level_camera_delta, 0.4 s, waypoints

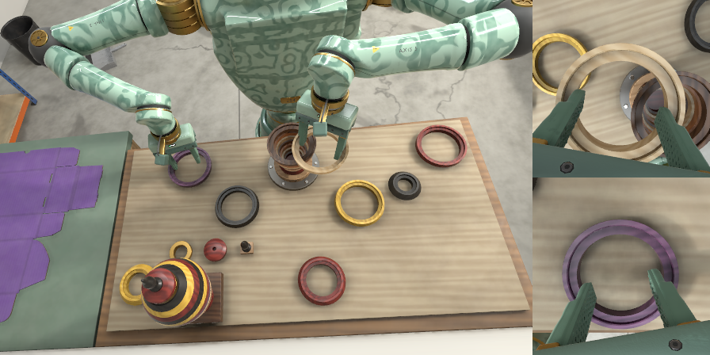R -310 764 426, 3 99 -10, -97 0 -25, 55. L 52 624 369, -9 98 -19, -87 1 49, 73. Base. Camera 1679, -10 90 43, 99 11 0

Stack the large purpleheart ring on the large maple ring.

R500500500 L439518544500505500504 B500500500
